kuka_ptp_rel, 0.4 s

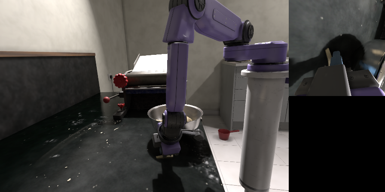R joints 25 -31 74 99 -52 40 82, 409 -137 15, -25 -54 -80, -34 -73 60, 0. Camera 715 254 346, -51 -83 -24, -84 54 -8

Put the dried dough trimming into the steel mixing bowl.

PTP_REL {A1 -0.46, A2 0.02, A3 -0.68, A4 0.33, A5 0.71, A6 0.26, A7 -0.36}
GRIP(3.0)
